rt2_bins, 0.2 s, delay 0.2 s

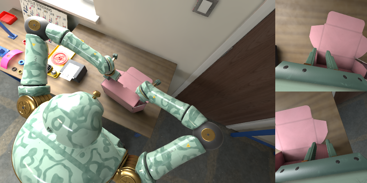R 482 -120 894, 25 -1 -97, -1 -100 1, 32. L 483 116 893, 25 0 -97, -3 -100 -1, 32. Base. Camera 191 -155 1641, 36 12 -93, 53 -84 10

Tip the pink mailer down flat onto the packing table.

0 134 115 128 146 142 131 180 128 131 129 128 161 128 174 128 128 128
